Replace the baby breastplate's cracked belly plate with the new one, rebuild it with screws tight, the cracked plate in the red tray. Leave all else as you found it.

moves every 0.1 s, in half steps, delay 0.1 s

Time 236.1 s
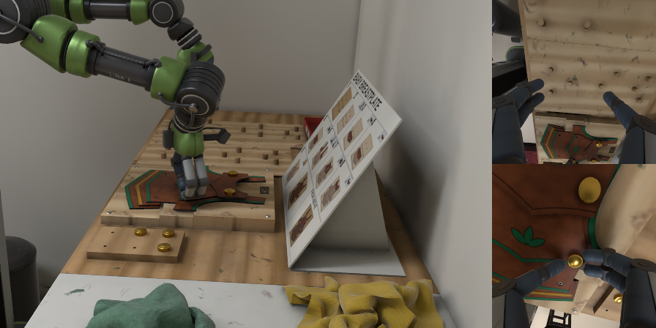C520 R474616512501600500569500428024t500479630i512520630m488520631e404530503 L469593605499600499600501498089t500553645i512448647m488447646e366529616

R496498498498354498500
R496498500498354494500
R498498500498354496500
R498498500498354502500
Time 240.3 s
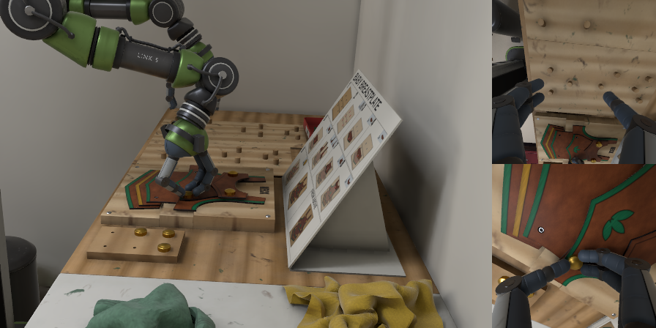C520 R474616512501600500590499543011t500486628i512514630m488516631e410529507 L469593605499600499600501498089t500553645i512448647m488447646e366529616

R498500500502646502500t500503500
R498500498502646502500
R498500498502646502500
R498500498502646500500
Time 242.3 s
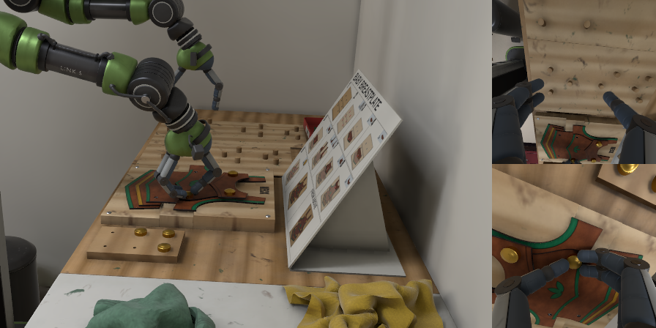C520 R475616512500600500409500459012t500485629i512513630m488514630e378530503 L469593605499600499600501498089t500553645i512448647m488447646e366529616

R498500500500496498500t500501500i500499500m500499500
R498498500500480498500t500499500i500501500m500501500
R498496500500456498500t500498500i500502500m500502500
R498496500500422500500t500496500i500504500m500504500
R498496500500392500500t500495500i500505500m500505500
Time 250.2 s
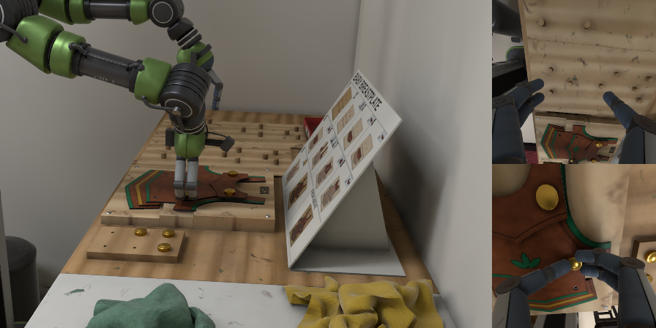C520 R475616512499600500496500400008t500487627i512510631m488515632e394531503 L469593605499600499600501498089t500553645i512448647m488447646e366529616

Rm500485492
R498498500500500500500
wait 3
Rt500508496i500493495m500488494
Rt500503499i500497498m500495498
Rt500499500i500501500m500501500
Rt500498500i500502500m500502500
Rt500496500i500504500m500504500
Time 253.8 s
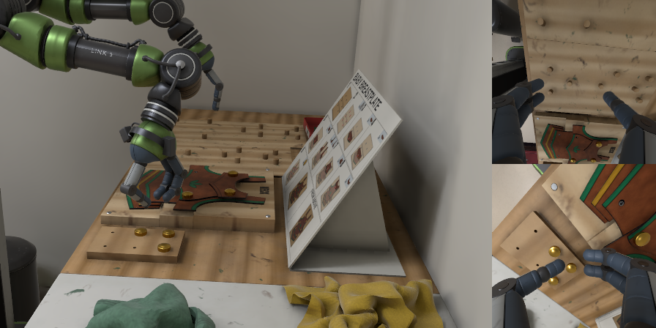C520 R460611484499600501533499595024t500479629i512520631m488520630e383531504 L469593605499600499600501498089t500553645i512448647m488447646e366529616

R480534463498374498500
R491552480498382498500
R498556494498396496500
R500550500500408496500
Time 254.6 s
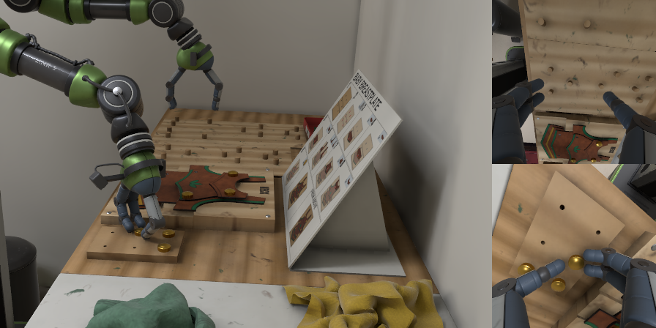C520 R458622479500600499433500574023t500480628i512520631m488520630e370529507 L469593605499600499600501498089t500553645i512448647m488447646e366529616

R498510502502492500500t500498502 L500500500
hold
Rt500497503m500500501
hold
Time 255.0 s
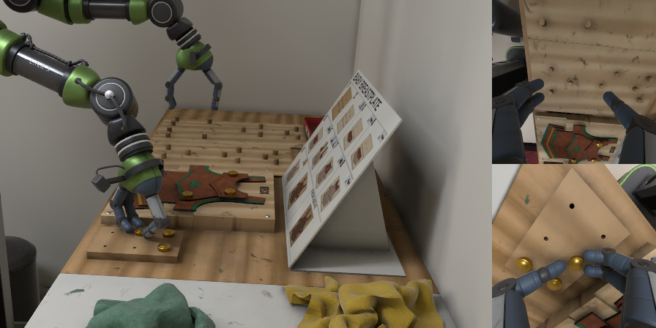C520 R458622479500600499428501570022t500481628i512520630m488520630e369529508 L469593605499600499600501498089t500553645i512448647m488447646e366529616

Rt500503502i500495501m500496501
R496510504i500495500m500495500
R496510506t500503501i500495500
Rt500504498i500496498m500496498
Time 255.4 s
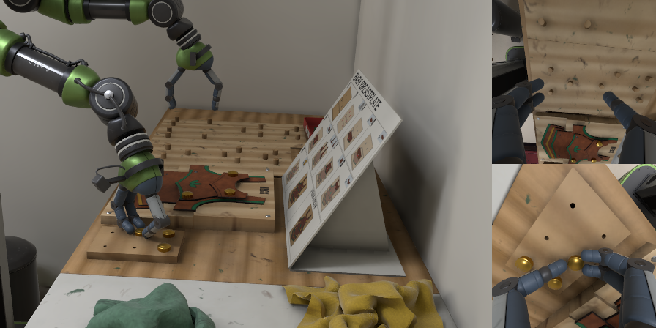C520 R458622479501600499428501570016t500483628i512516631m488517630e369529508 L469593605499600499600501498089t500553645i512448647m488447646e366529616

Rt500510494i500493496m500492496
Rt500512493i500492495m500491495
Rm500491496
Rt500512494i500491496m500489496
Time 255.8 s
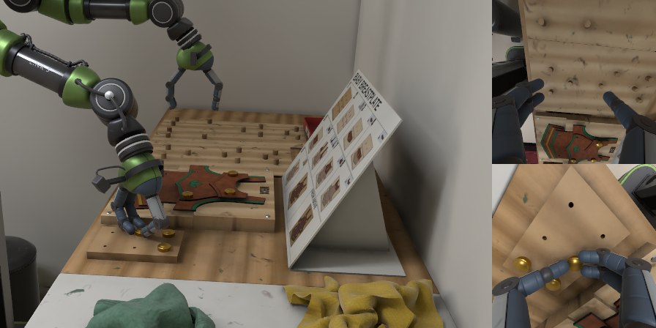C520 R458623480500600499428500570013t500485626i512514629m488516629e369529508 L469593605499600499600501498089t500553645i512448647m488447647e366530616

hold
hold
R498506502
R498504502i500492496
R498498502
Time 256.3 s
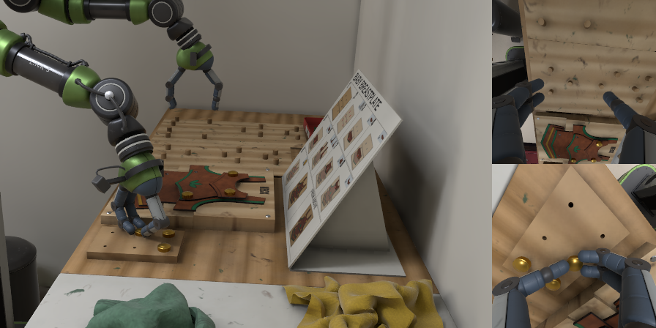C520 R458622480500600500428500570012t500486626i512514630m488516630e369529508 L469593605499600499600501498089t500553645i512448647m488447647e366529616

R496492502t500510495m500490495
R496484502t500509496
R498476502t500507497i500492495m500490494
R500468502t500506498i500493495m500491494
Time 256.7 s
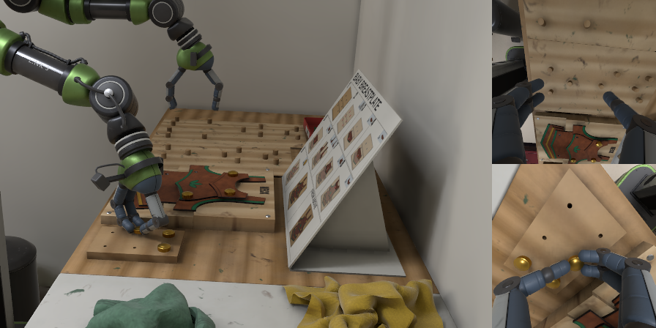C520 R458620480500600500428500570012t500486626i512514630m488516631e368528508 L469593605499600499600501498089t500553645i512448647m488447646e366530616

R500466504t500505499i500493496m500491495
R503464512500496500500i500494496m500492495
R506466528500488500500t500505498
R513468549500480500500i500495497m500493496
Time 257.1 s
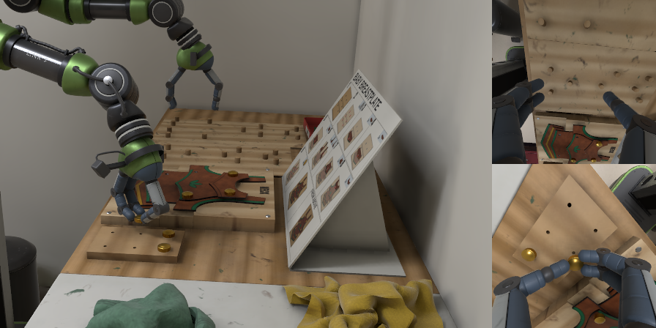C520 R458614483500600499426500567012t500486627i512514630m488516631e366528507 L469593605499600499600501498089t500553645i512448647m488447647e366530616

R518472575502470500500t500504499
R524478595502462500500
R526486607502458500500i500496497
R528492611500456500500m500494496
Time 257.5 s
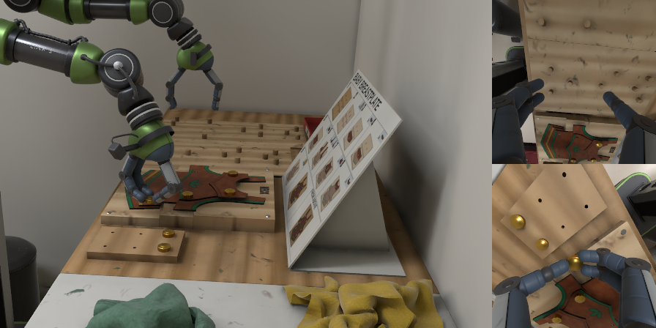C520 R462611498500600500414500550013t500485628i512514630m488516631e365528503 L469593605499600499600501498089t500553645i512448647m488447646e366529616

R531496612500456500500t500504498
R531498614502454500500
R529500615502454500500
R529498615502454500500
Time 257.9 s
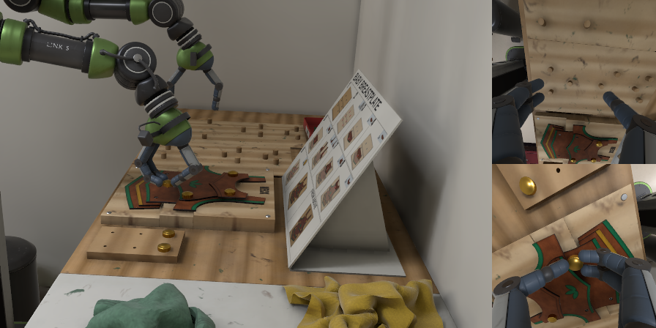C520 R467611514500600499404500529013t500485628i512514630m488516630e371529498 L469593605499600499600501498089t500553645i512448647m488447646e366529616

R529498615502456500500
R531498614502456500500
R529500613502456500500
R528504605502458500500
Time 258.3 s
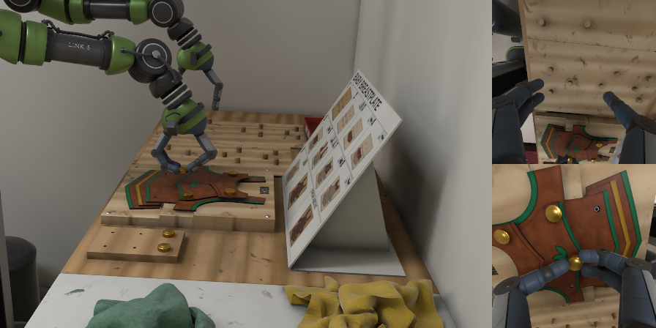C520 R472610533500600499400500504013t500485628i512514630m488516630e380530499 L469593605499600499600501498089t500553645i512448647m488447646e366529616

R523508591502464500500
R518512569502472500500
R511516543502482500500
R503518522
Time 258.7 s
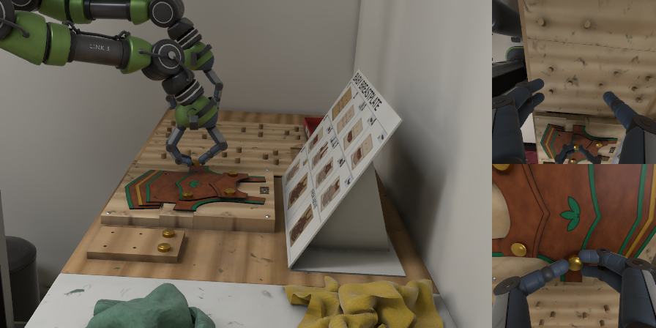C520 R476612546500600499401500486013t500485628i512514630m488516630e388531502 L469593605499600499600501498089t500553645i512448647m488447646e366529616

R498520508
R498518502
R498514500
R500508500
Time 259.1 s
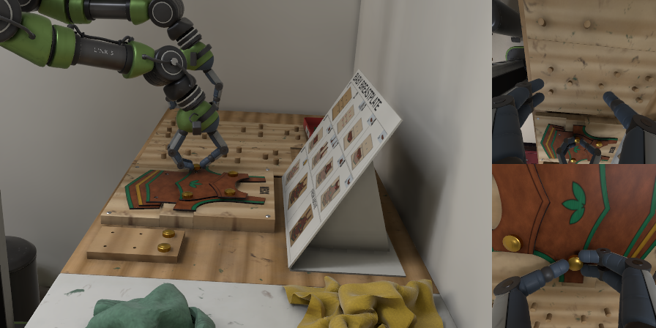C520 R476616548500600500401500484013t500485628i512514630m488516630e389531503 L469593605499600499600501498089t500553645i512448647m488447646e366529616

hold
hold
R498500498500518500500t500505498i500495498m500493496
R498500496500542500500m500492496
R498500496500580500500
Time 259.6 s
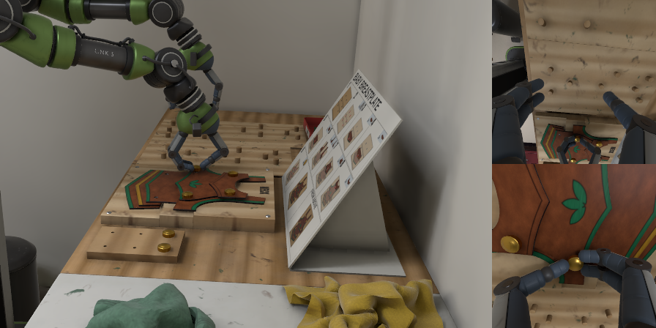C520 R476616547500600500400500493013t500485628i512514630m488516630e390531503 L469593605499600499600501498089t500553645i512448647m488447646e366529616

R498500496500610500500
R500500498500632498500
R500498498498642498500
R498498498498646498500
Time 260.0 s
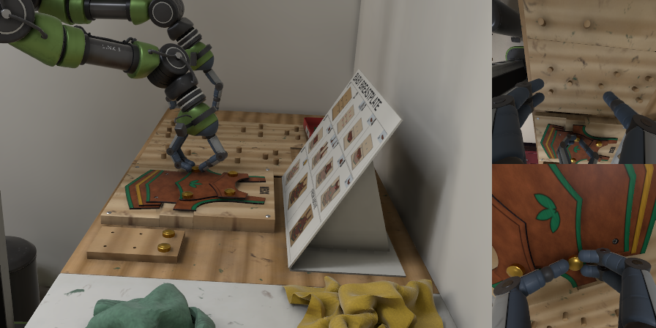C520 R476616547499600501412499548013t500485628i512514630m488516630e396531508 L469593605499600499600501498089t500553645i512448647m488447646e366529616

R498498498498646500500
R498498500498646500500t500504498i500496497m500494496
R498498500498646502500
R498498500498648502500
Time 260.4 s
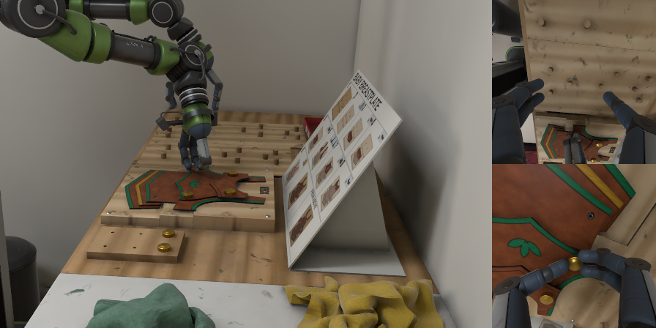C520 R476616547501600501477499597013t500485628i512514630m488516630e408528517 L469593605499600499600501498089t500553645i512448647m488447646e366529616

R496498500500648502500
R496498500500648502500t500506498i500495498m500493496
R496498500500646502500t500507497m500492496
R498498500500646502500i500495497
